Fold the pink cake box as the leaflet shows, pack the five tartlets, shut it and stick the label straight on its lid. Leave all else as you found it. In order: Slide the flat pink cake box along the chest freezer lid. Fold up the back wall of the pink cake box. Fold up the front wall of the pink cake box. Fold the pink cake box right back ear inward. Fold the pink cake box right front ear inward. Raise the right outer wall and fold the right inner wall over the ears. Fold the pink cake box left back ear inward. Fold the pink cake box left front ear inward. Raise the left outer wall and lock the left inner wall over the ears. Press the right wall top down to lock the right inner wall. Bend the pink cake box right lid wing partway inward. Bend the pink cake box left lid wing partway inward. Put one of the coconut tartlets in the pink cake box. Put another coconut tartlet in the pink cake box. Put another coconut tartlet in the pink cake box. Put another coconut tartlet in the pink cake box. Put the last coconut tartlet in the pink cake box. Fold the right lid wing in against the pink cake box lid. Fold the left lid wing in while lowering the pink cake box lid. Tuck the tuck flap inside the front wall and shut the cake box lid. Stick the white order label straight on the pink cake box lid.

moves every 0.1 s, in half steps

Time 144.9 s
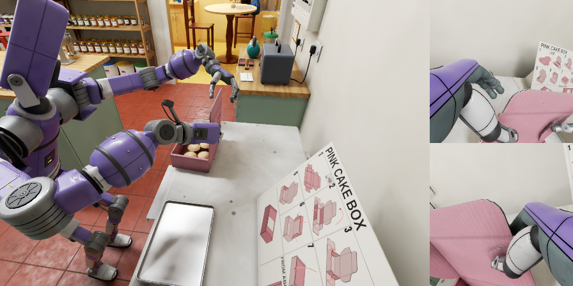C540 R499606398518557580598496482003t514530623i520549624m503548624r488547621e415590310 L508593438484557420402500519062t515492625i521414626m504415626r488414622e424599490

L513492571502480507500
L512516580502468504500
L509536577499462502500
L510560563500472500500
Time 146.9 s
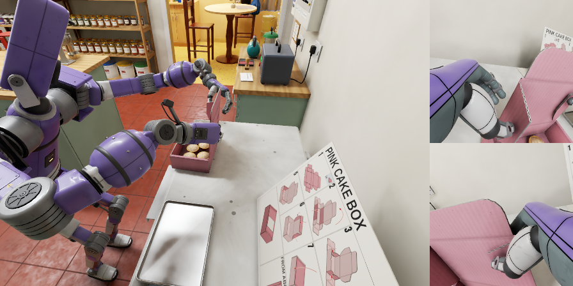C540 R499606398518557580598496482003t514530623i519548624m502547625r488547621e415591310 L503611441483558420402502522040t513481624i521425626m504427626r488425622e418609496

L489482459t502496500i500506500m500506500r500505500
L498482460500500503500t502496500i500506500m500506500r500505500
Rt499528489m501490494 L505486461t502495500i500506500m500506500r500505500
L511490463i500506500m500506500r500505500
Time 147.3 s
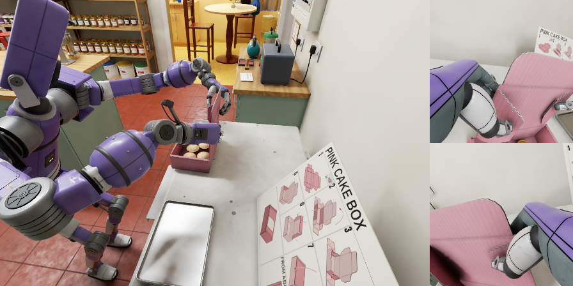C540 R499606398518557580598496482003t514530623i520549625m506548625r488547621e415591309 L502607432482558420403500522028t512478624i521433626m504436626r488432622e420608495

Rm500491495 L516494469t503500500i500506500m500506500r500505500e516490482
Rm498494497 L517498478i500506500m500506500r500505500
L515500484i500506500m500506500r500505500
Rm498492496 L511500489t502500500i500506500m500506500r500505500
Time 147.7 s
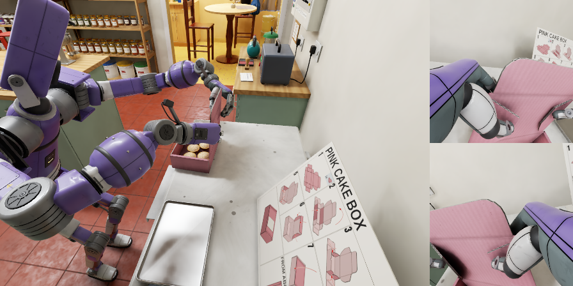C540 R499606398518557580598496481003t513531623i520549625m505548625r488547621e415591310 L505606427482558420403500522023t513480624i521441626m504443626r488439622e423606491

Rm500490494 Li500506500m500506500r500505500
L500502500i500507499m500506499r500505500
Rm502488492 L496502502t502496500i500504499m500501499r500506500
L496502502t502484497i500506497m501503498r500509500
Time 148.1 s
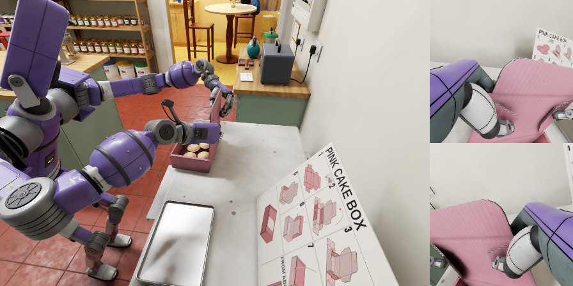C540 R499606398518557580598496482003t513530623i520549625m503548625r488547621e415591310 L505606427482558420403500522017t514480624i521447625m504449625r488444622e423606491

L497500500t503472493i499511495m501505497
Rm500491495 L497500500t503471491i499513494m501507496
Li499514494m500509496
Lt502479493i500517493m500511495r501506497
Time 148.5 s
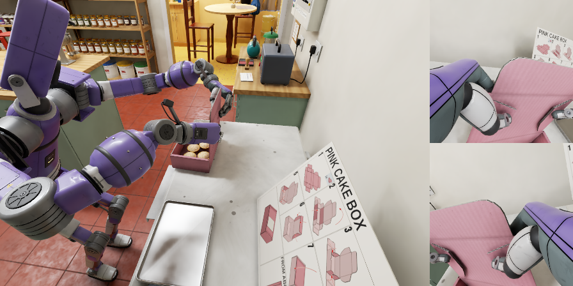C540 R499606398518557580598496482003t513530623i520549625m502548625r487547621e416591310 L505606427482558420402500522003t515468623i519450624m504450624r488450622e423606491

Rt500528489m502488493 Lt503477491i500518492m501512495
Lt503474490i500518491
L500500500498500499500m503509495
R496502499498502493500m500490494 L494500501498500493500i499516492r500503499
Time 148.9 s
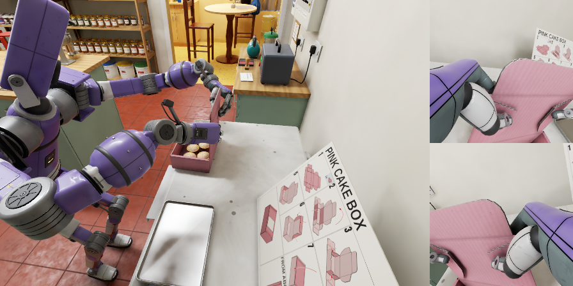C540 R499606398518557580598496482003t513530623i520549625m505548625r487548621e416591310 L505606428482557420402501522003t515470624i521452624m503452624r488453621e423607491

R489502501497502485500e493506487 L489500501497500488500
R479502504495500474500m499492495e491516483 L478500503496500476500
R470504507492500461500m497493496 L471502505494500465500
R460508509489500451500 L461506508491500455500
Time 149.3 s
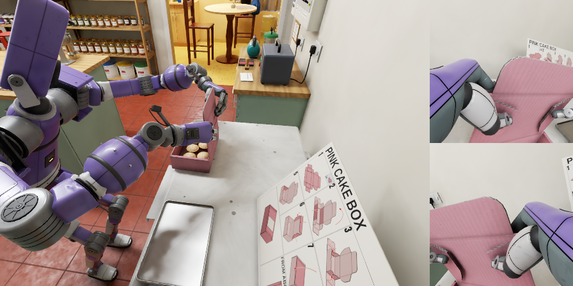C540 R496606399529556578596477481003t514531623i520549625m505548625r488547621e414595306 L501606428492557418404518522003t516470624i521451624m505452624r488453621e416611497

R457514510490500444500m500490494 L457512507489500451500
R457522510490498441500m502488493 L457520507489502449500
R460526509490500441500 L460526507489502449500
R465530509490500447500e472602504 L466530504491500453500t500473489i498518490r501503499
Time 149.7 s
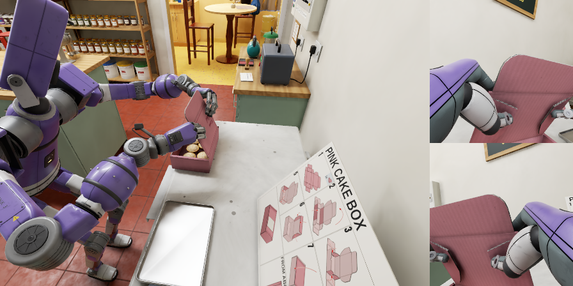C540 R486609400551544573576436485003t515531623i520550625m504548625r488547621e409614303 L492609430514549414420556519002t517469623i521451625m505452624r488454621e404621505

R474530508491500453500e471590508 L475532503492500458500
R485528506494500465500t498526489i499482491m500490494e476570512 L485530503495500471500
R492518504497500478500e483548509 L493520502496500482500
R495510504499500489500e491526505 L497514500
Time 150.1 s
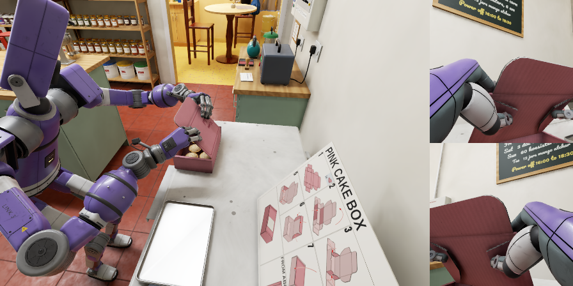C540 R483613401560535572560421488003t515531623i522550625m508548625r488547621e404628305 L489612431523542412432572516002t516469623i521452624m505452624r488453622e397633504

Rt497527489i498485493m497493496e496510505 Lt500473489i498516491
L503506500500502500500
Rm497492495
Ri501481491m499490494 L503506500499500502500
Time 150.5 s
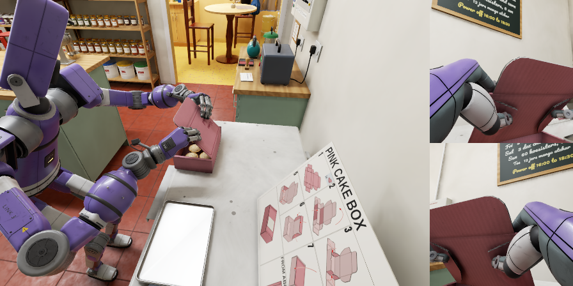C540 R483613401560534572559420488003t514532623i517550625m504549625r488547621e404630305 L488613431523542412433572517002t516469623i521451624m505452624r488453622e397634503

Ri502480490m501488493
Ri501481490m503487492
Ri499484492 Lt499480494i498513494m500507496
L503504502t500493498i499504498m500503498r500501499
Ri498485493m502489493 L505502506t500501500i499499500m500499500r500499500
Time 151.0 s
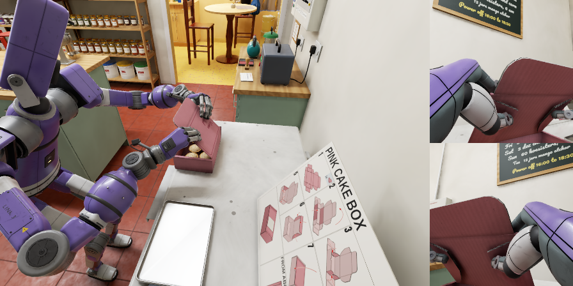C540 R483613401560534572559420488003t514531623i521550625m504548625r488547621e404630305 L488613431523542412433572516003t516471624i525452624m506452624r488453621e397634503

R502500501498500499500 L502504514i497498500m500498500r500498500
L497508523t499501500i500498500m500498500r500498500
L496510532t499501500i500498500m500498500r500498500e485500509
Ri497486493m502488492 L498508542t499504500i499493500m500493500r500492501e484498511
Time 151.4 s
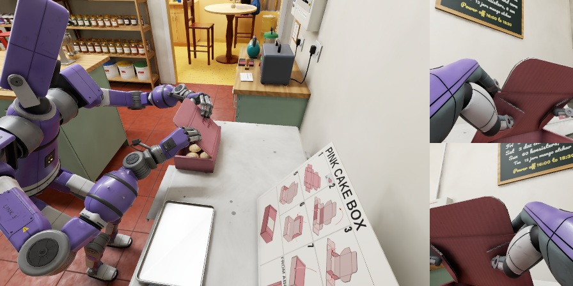C540 R483613401560535572559420489003t514531623i523549625m503548625r488547621e404630305 L488614435523542412432572516011t516474624i522446625m506447626r488449622e395634504

L503502555t499509500i499485500m499485500r500485499e490496510
Ri498484492 L508490562502500504500t499515499i500477499m499478499r500477498
Ri502481491m500489494 L518464542511498521500t500509500i499482499m498484499r500481499
L531440516521496539500t500502500i499492500m499491500r500490500
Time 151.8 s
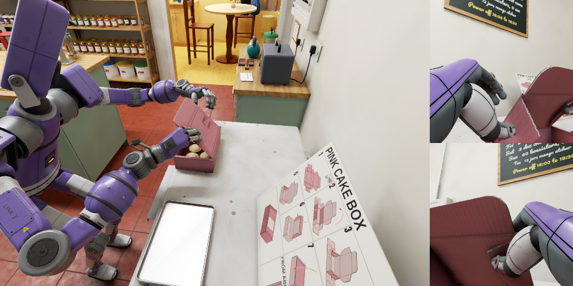C540 R483613401561535572559420489003t514531623i519550625m506548625r488547621e404630305 L489613445522543413431570517040t515484624i522428625m505429625r488430621e395629507

Ri499484492m500490494 L534430496526492548500t500496501i499500501m499499501e558406504
L528436476527490554500t500495501i500502501e571430477
Rm501488493 L510446442528488555500m500501500
Rm503487491 L487462412528488552500t500498500
